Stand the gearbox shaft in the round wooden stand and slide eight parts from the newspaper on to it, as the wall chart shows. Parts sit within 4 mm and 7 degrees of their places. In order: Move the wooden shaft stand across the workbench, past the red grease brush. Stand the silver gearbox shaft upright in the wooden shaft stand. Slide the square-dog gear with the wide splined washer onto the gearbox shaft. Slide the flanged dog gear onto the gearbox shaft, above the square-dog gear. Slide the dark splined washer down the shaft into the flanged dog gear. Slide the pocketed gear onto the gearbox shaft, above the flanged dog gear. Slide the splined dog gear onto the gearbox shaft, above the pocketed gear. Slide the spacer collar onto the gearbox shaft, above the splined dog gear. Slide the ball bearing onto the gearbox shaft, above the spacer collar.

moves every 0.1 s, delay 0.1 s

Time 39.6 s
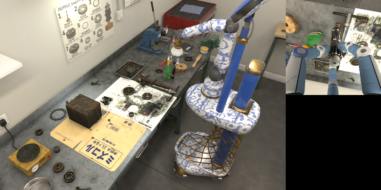C541 R565742626499598517417508445021t500483643i519508646m483508646e637652587

R531498548508517503500i464493477m536494476
R528498550508518503500
R524498552508517504500
R519499554509516505500t500500499
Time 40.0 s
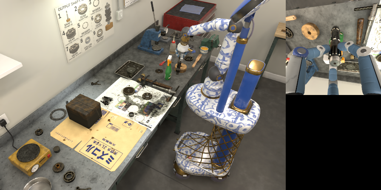C541 R577743647499596527405508468021t500484643i519508646m483509646e640653587

R517499555509516505500i463494477
R514499555508516505500
R513500554508516505500t500513493i470485480m529484479
R511501547508514504500
